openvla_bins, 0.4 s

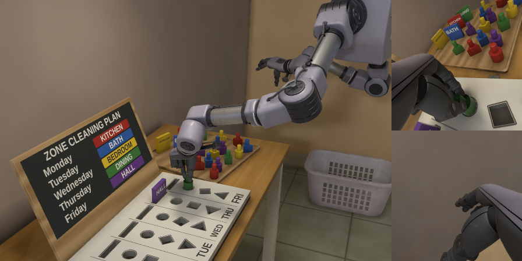R 343 -260 2038, -19 43 88, -69 -70 19, 96, tips 15 -12 123, 26 105 124, 5 106 125, -16 106 122, -40 102 103. L -24 149 1401, 3 90 43, 29 40 -87, 7, tips 15 -33 124, 21 -56 126, 5 -56 125, -12 -43 56, -28 -39 51. Base. Camera 745, 0 -92 -38

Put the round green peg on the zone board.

128 128 128 128 128 128 255 128 128 128 128 128 128 128 128 128 128 128 128 128 128 128 128 135 131 128 128 128 0 128 128 128 128 128 128 128 128 128 128 128 128 128 128 128 128 128 128
